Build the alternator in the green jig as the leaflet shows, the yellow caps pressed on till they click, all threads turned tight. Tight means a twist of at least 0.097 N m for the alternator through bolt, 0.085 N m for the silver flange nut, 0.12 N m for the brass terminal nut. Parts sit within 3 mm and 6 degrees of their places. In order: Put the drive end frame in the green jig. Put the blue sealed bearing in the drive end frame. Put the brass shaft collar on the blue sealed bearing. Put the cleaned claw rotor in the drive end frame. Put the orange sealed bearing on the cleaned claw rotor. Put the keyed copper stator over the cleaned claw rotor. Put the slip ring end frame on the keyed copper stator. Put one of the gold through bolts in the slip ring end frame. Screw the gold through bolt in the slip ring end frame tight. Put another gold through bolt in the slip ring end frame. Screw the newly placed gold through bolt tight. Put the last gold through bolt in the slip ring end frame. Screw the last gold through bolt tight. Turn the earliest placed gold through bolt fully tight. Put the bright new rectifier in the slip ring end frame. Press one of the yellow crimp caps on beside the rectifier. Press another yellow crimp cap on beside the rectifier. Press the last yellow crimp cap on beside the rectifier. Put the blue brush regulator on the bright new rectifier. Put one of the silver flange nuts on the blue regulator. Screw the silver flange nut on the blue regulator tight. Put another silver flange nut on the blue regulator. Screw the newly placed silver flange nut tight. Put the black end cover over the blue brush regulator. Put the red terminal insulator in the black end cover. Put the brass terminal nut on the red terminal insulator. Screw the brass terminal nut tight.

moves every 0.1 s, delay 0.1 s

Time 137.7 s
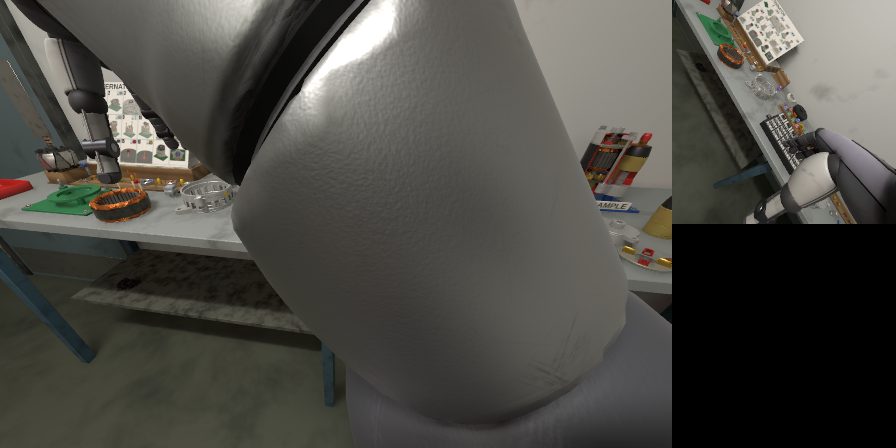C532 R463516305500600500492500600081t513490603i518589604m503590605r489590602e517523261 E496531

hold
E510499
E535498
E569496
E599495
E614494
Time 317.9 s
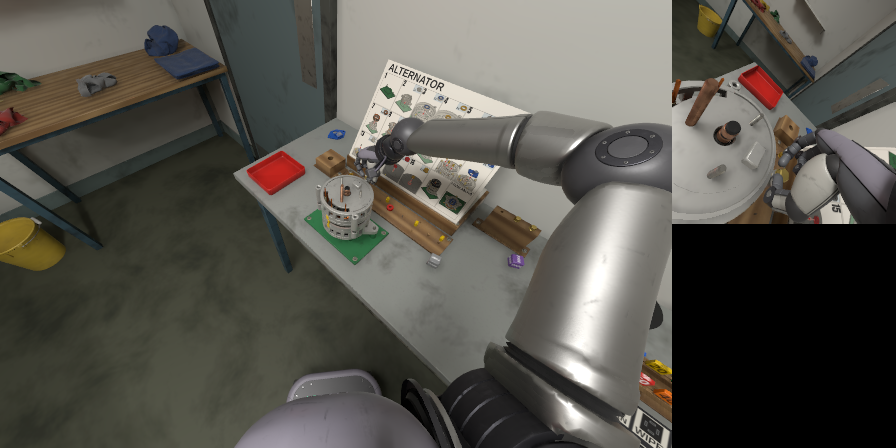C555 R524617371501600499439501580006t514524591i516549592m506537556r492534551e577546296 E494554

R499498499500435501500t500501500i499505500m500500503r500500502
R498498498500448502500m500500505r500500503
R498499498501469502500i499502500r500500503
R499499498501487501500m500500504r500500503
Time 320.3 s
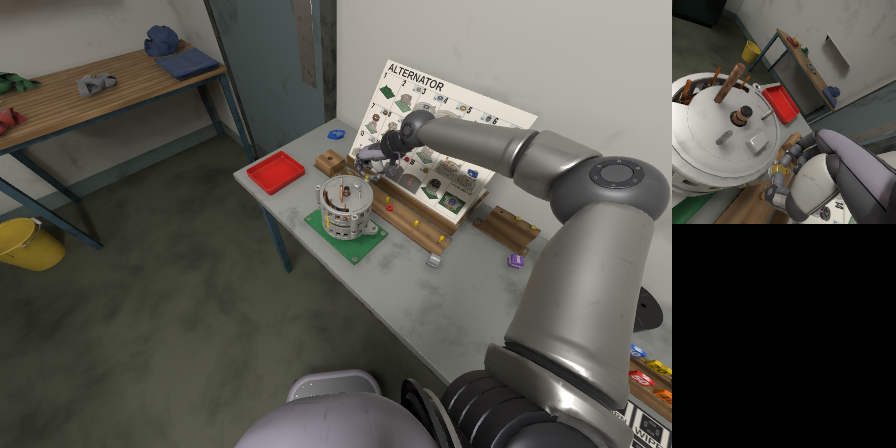C555 R524617371501600500427501568003t514527590i515548592m506537556r492534550e579552296 E494554

R499500497501544501500t502509496i502491495r500500499
R498499498500513500500t502502499i501498499m500500501r500500501
R498499498500481499500t502499500i500501500
R499499499500457499500t501497500i499503500
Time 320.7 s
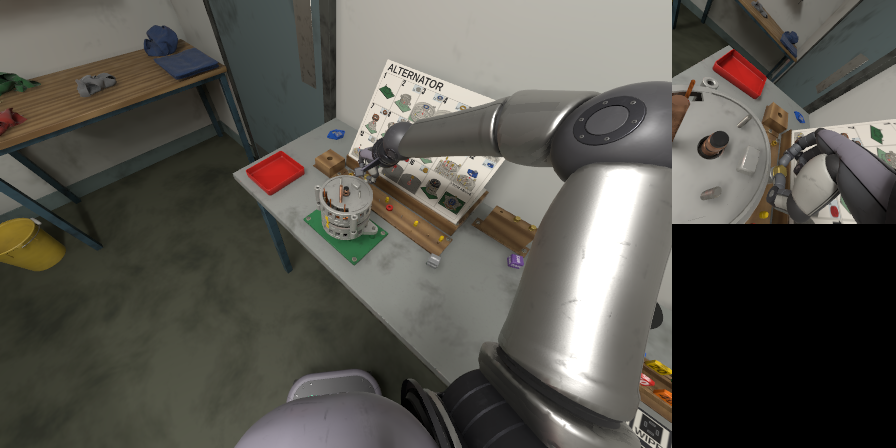C555 R524617370500600500467500594003t512527590i516548592m506537554r492534549e564533294 E494554

R504498502500447500500t500496500i499505500
R504498502500442500500t500495500i499505500
R502498501500437501500
R499498499501436501500t501504501i501495500m500500507r500500505
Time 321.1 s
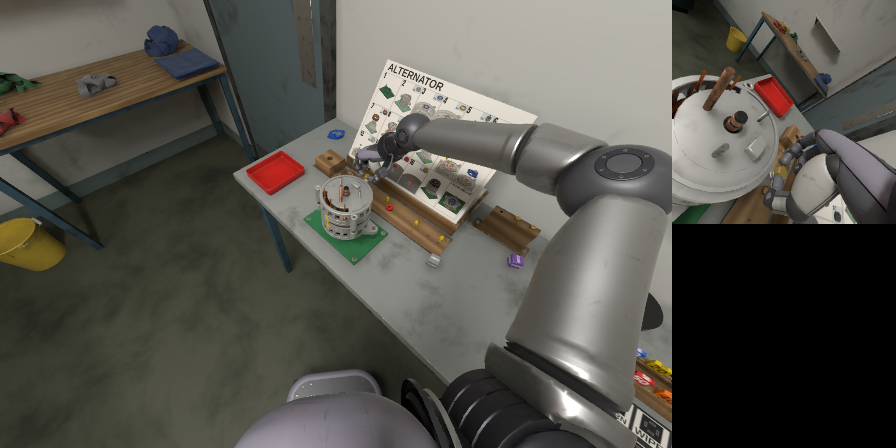C555 R524617371501600499425502567009t514523590i515552592m506537555r492534550e579552296 E494554

R498499498501452502500t501504501i501495500
R498499498t501504500i501495500
Rt500504500i500497500
Rt500502498i500497498
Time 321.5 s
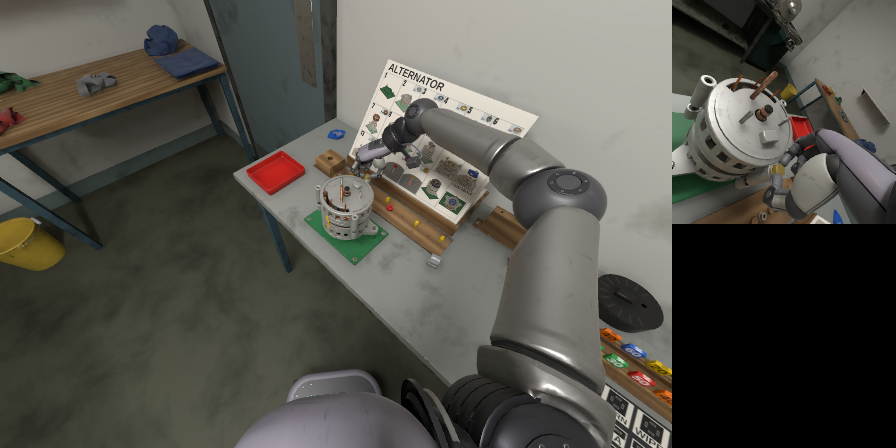C555 R524617370500600500401500516005t515525591i516548592m506537562r492534555e576563302 E494554

Rt500506497i501492495m500500498r500500498
Rt501511494i502488492m500500497
Ri503488492r500500498
R500498499500505500500t502513494i503487492m500500497r500500498
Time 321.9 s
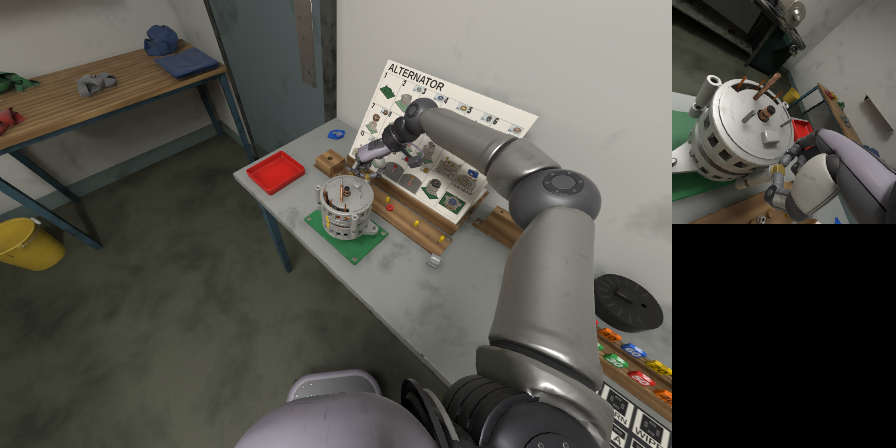C555 R524617371500600500401500514003t514526590i516548592m506537561r492534554e575563302 E494554

R500499499500525499500m500500497r500500498
R500499499500546499500i503486492r500500498e522476481
R500499499501558500500m500500497r500500498
R499499498501561501500
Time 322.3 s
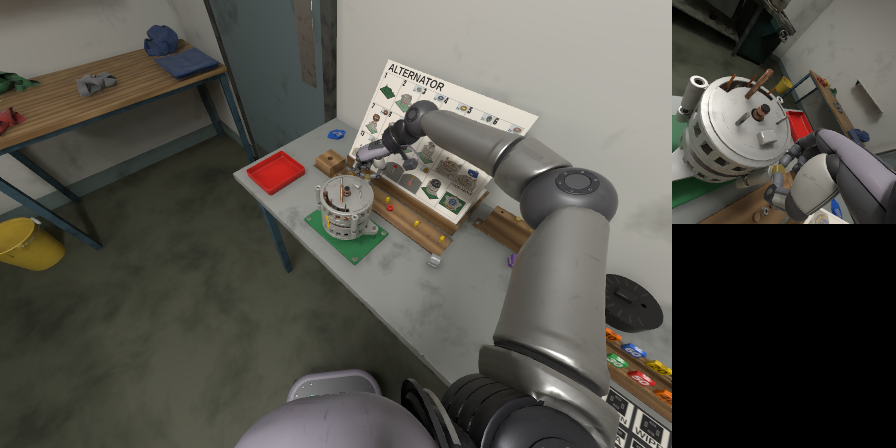C555 R524617371501600500406501534003t515526590i515547592m506537557r492534551e578560300 E494554

R498500498501558501500m500500498r500500498
R497501497500556501500m500500498r500500498e444426490
R498500497500551501500t501511495i502489493
R499500497500524500500t501504499i501496498m499500500r500500501
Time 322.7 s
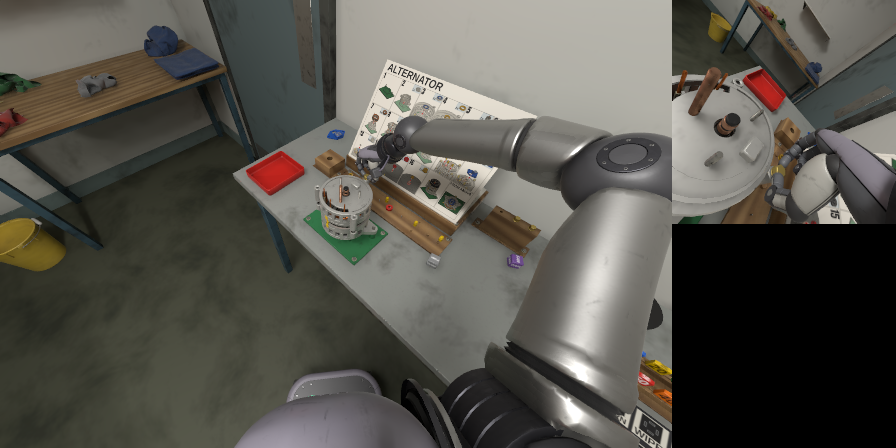C555 R524617371501600500446501584003t514526591i515547592m506537555r492534549e573543295 E494554

R498499498500490500500t502499500i499500500m500500501
R499499499500461499500t502497501i498502500
R503498501501447500500t502496500i499504500
R506498502501442500500t500495500i499506500
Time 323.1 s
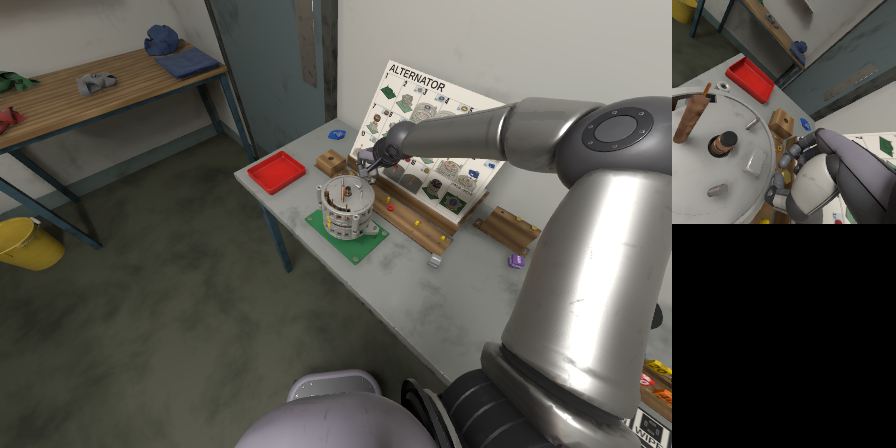C555 R524617370500600499452501588004t514525590i515547592m506537555r492534550e572540295 E494554

R503498501501438500500t500496500
R500498499500435500500t500504500i500497500m499500507r500500505
R498498498500449501500t500505500i501494500
R498499498500469502500
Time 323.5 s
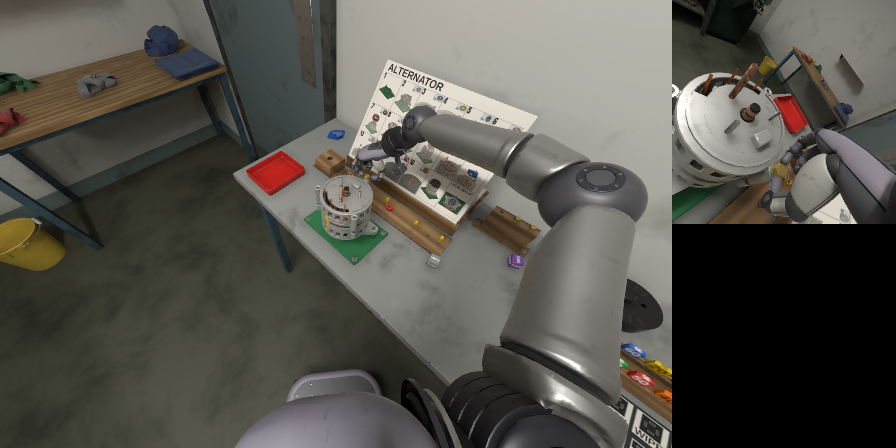C555 R524617371502600500408502540010t514521591i515552592m506537556r492534551e579559299 E494554

Rt500504499i500499499
Rt500501499i500497498
Rt501506497i502492495m500500499r500500499
Rt502510495i503487492m500500497r500500497
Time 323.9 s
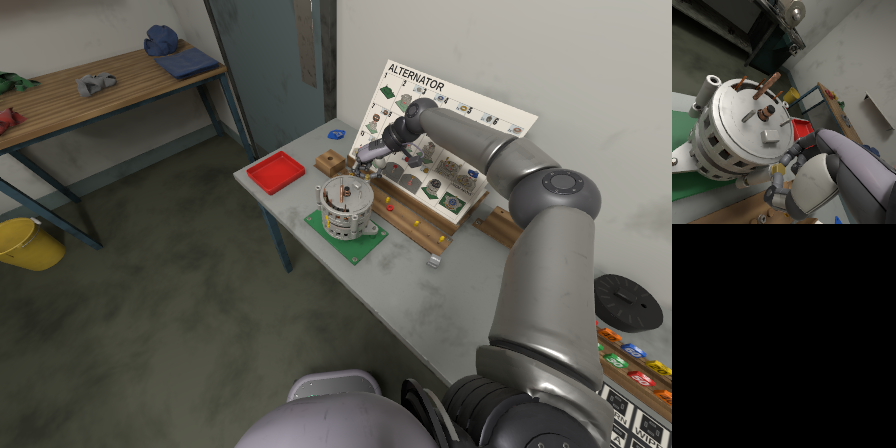C555 R524617371500600500401500514004t514526590i515549592m505537562r492534555e575563302 E494554

Rt502511495i503487492
R499498499501502500500t501512495i502486492m500500497
R500499499501520499500m500500497r500500498
R500499499501542499500t501512494r500500498e522479482
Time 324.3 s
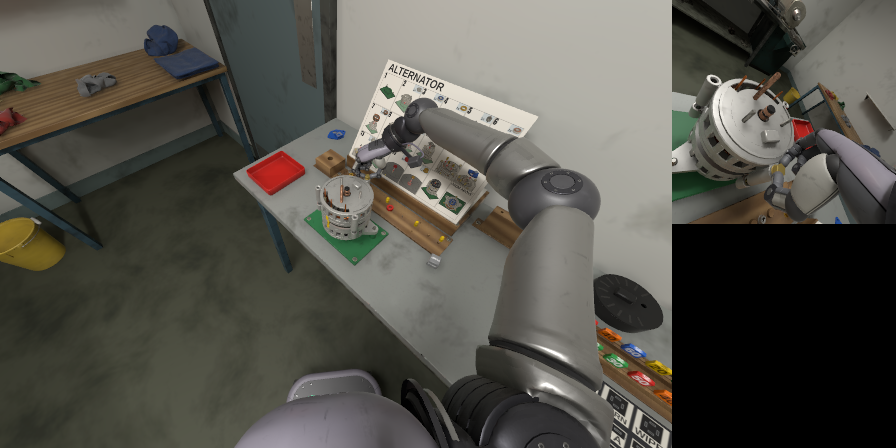C555 R524617371500600500401500514003t515526590i515548592m505537559r492534552e575563302 E494554

R500499499500557500500m500500497r500500498
R499499498500561501500
R498500498501560501500m500500498r500500498
R498500497501558501500m500500498
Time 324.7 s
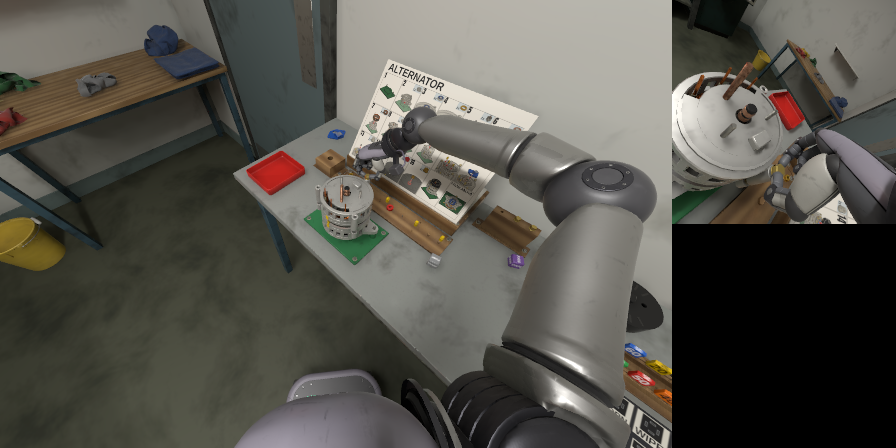C555 R524617371501600500420501561003t515526590i516547592m505537555r492534550e580554297 E494554

R498500497501555501500t501511495i502489493
R499499497500528501500t502505498i501495497m501500500
R498499498500495500500t501499500i500501500m500500501r500500501
R498499499500465500500t502498500i500502500
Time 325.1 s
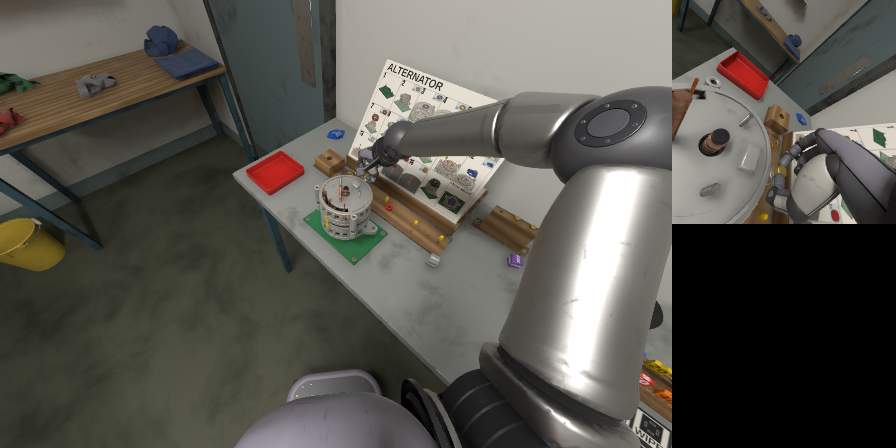C555 R524617371500600500466500594003t513526590i515547592m505537554r492534549e564534294 E494554

R502499500500450500500t501496500i500503500
R504498501500444500500t500495500i500505500
R503498501500439500500i500504500
R500498500501434500500t500502500i499501499m500500507r500500506
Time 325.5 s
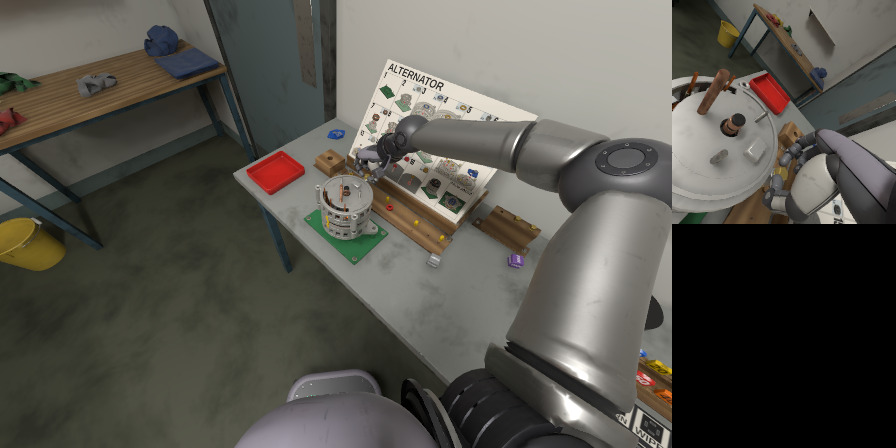C555 R524617371501600499430501571009t514522590i516550592m505537555r492534550e578550296 E494554

R498499499501445501500t500505500i500494499m500500508
R498499498501464502500i500494499
Rt500505500
Rt500501500i500499500
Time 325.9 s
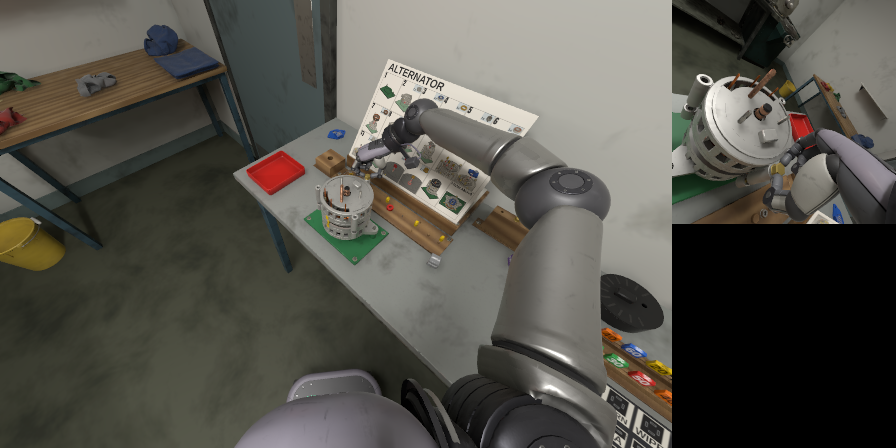C555 R524617371501600500402501518005t514525590i515548592m505537562r492534555e576563302 E494554

Rt501504498i501495497m500500499r500500499
R499499499t501508496i502490494m500500497r500500497
Rt502511494i503487492
R499499499500501500500m500500497
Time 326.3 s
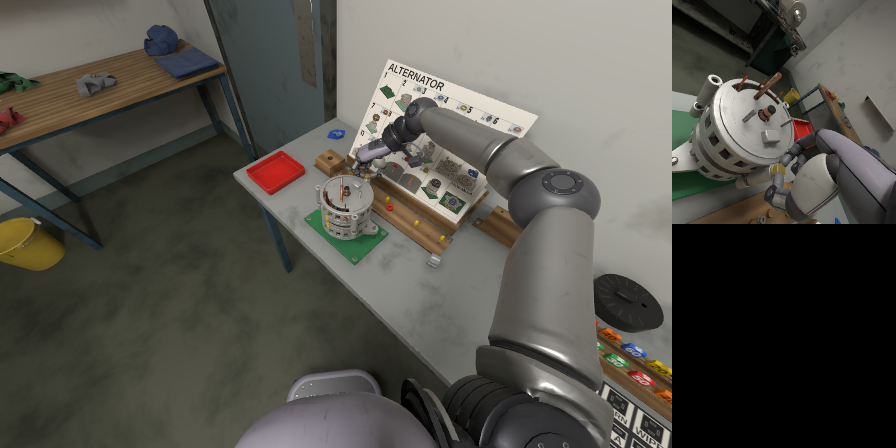C555 R524617371500600500401500513003t514526590i515548592m505537561r492534554e575563302 E494554

R500499499500517499500t502512494i503487492m500500497r500500498
R500499499500539499500r500500498e522482483
R500499499501555500500m500500497r500500498
R499499498501561501500r500500498
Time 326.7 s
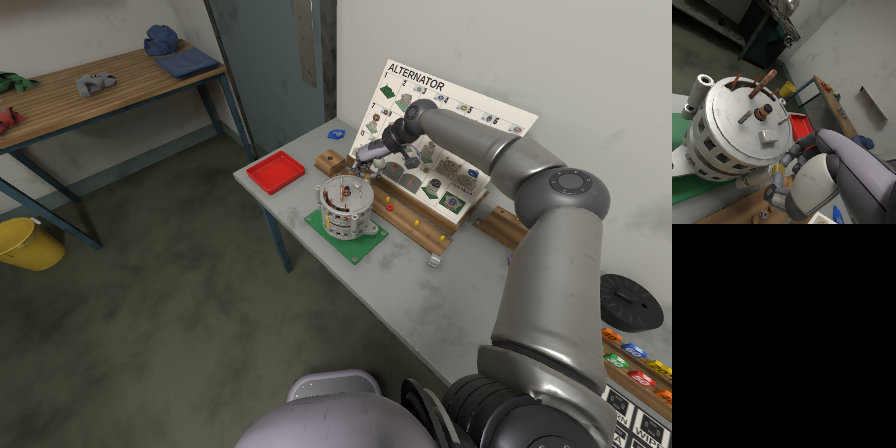C555 R524617371501600500404501528003t515526590i515548592m505537557r492534551e577561301 E494554

R498499498501559501500
R497500497500557501500m500500498r500500498
R497500497500555501500e426424491
R498499498501537501500t501507498i501493497m500500499
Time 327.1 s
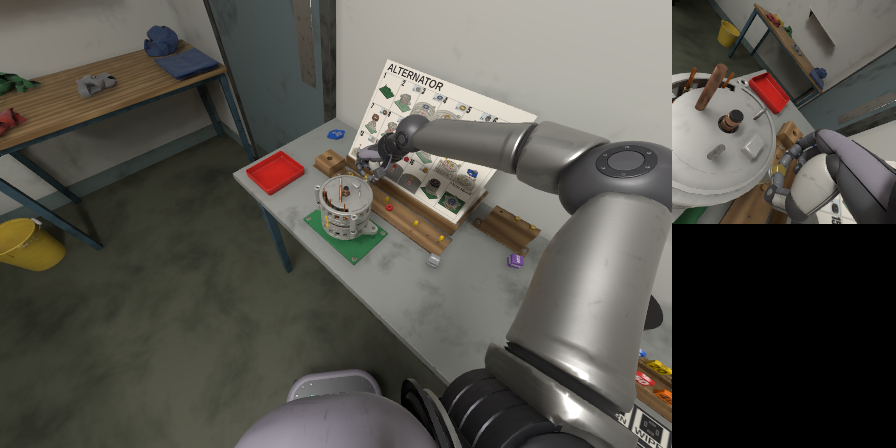C555 R524617371501600500441501581003t514526590i515548592m505537555r492534549e576546295 E494554

R498499498501504500500t502500500i500499500m500500501r500500501
R498499499501473499500t502498500i500501500
R501499500500453499500t502497500i500503500
R505498502500445500500t500495500i499505500
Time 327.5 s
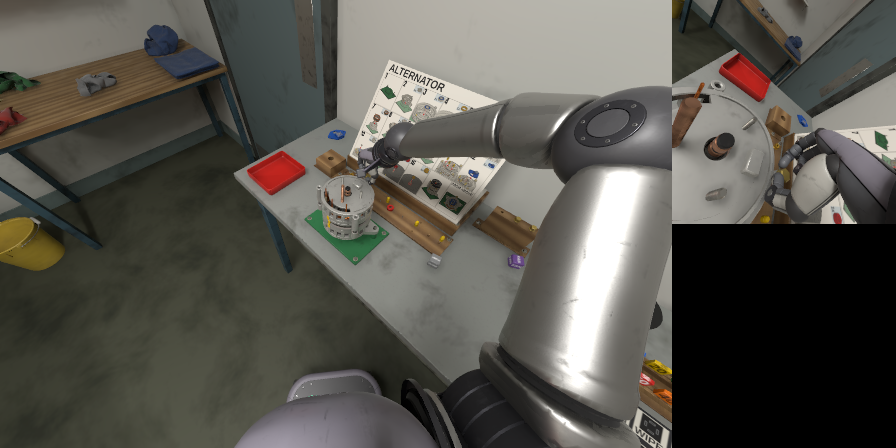C555 R524617371500600500457500590003t515526590i515547592m505537555r492534549e569537295 E494554

R504498501500440500500
R501498500500435501500
R498498499501440501500t500502500i500503500m500500503r500500503
R498498498501458502500m500500505r500499504
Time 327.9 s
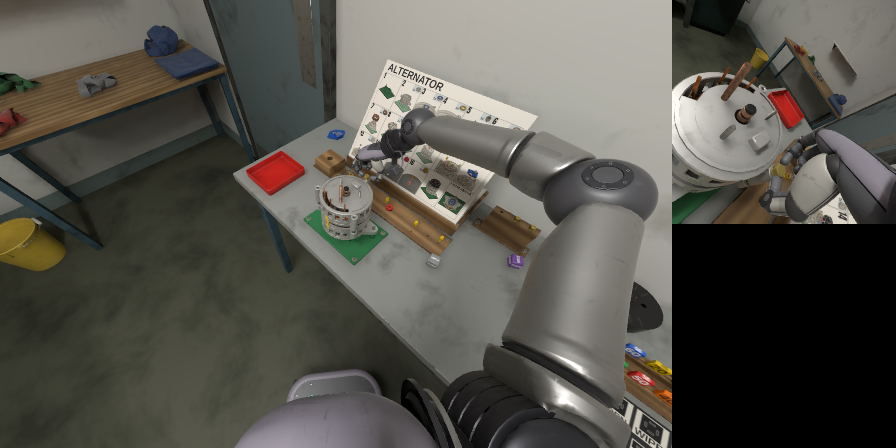C555 R524617371502600499412502548011t515521590i515552592m505537555r492534550e579558298 E494554

R498499498m500500505r500499504
Ri500501500m500500504r500500503
hold
hold
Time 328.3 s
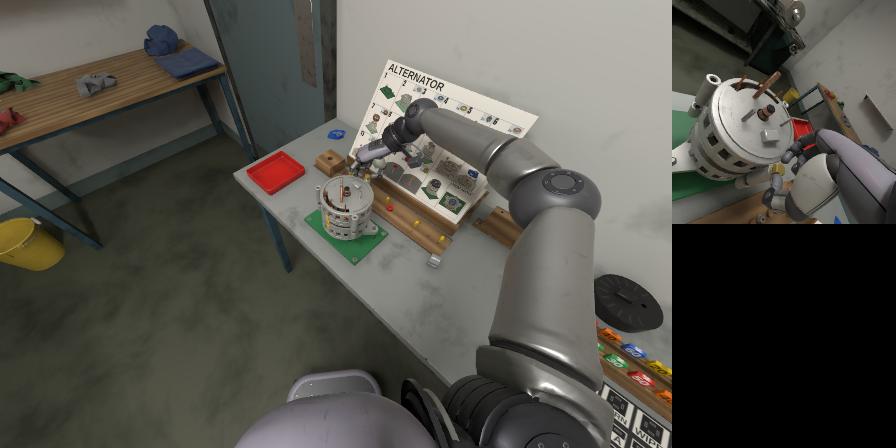C555 R524617371500600500401500513009t515524590i515554592m505537561r492533554e575564302 E494554

R499499499500501499500m500500501
Rt500504501i500495500
Rt500505500
Ri501495500
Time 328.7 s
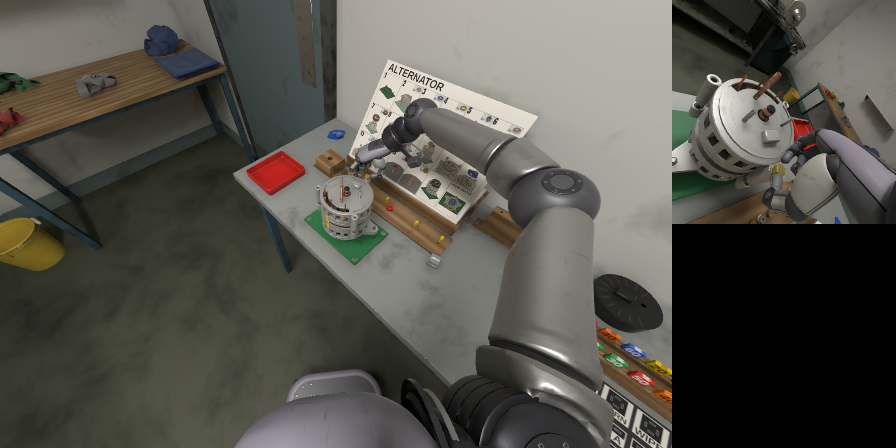C555 R524617371500600500401500514008t515524590i515554592m505537562r492534555e575563302 E494554

Rt500498500i501494500
Ri501495500
Rt500501499i500497498
Rt501508496i501495495m500500498r500500499
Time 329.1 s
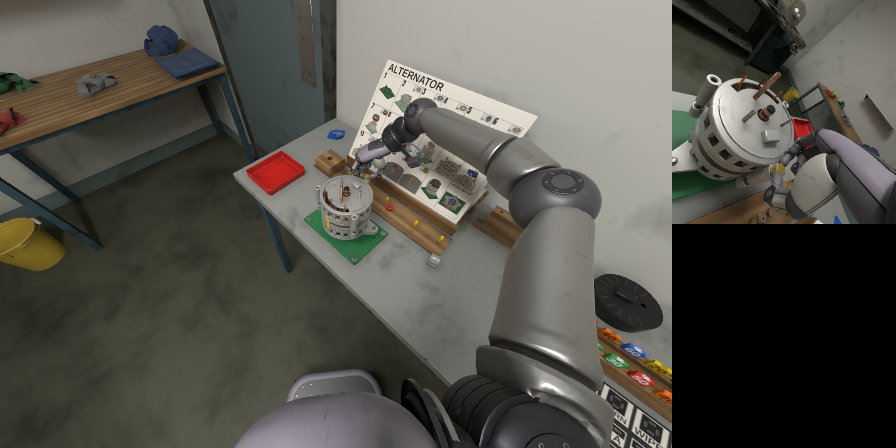C555 R524617371500600500401500514005t515525591i516548593m505537562r492534555e575563302 E494554

Rt502513493i502491493m500500497r500500497
R500498498500504500500t501513494i502490494
R499498498500523500500t501513494i502488493m500500497
R499498498500544499500m500500497r500500498e522478481
